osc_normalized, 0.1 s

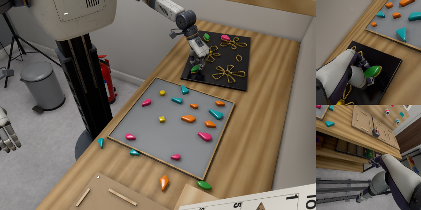R 190 -370 85, 0 0 -100, 100 0 0, 96, tips 15 -12 123, 21 106 124, 4 106 125, -13 107 122, -28 104 102. L 258 433 32, 0 0 -100, -100 -10 0, 15, tips 15 -26 124, 15 -65 126, 7 -45 63, -10 -43 56, -22 -42 51. Base. Camera 876 -247 724, -56 40 -73, 60 80 -2

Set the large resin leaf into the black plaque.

[0.000, 0.000, 0.000, 0.000, 0.000, 0.000, -1.00, 0.000, 0.000, 0.000, 0.000, 0.000, 0.000, 0.000, 0.000, 0.000, 0.000, 0.000, 0.000, 0.000, 0.000, 0.000, 0.000, 0.000, 0.000, 0.000, 0.000, 0.000, 0.66, 0.000, 0.016, 0.001, 0.000, -0.017, 0.001, 0.000, 0.000, 0.000, 0.000, 0.000, 0.000, 0.000, 0.000, 0.000, 0.000, 0.000, 0.000]
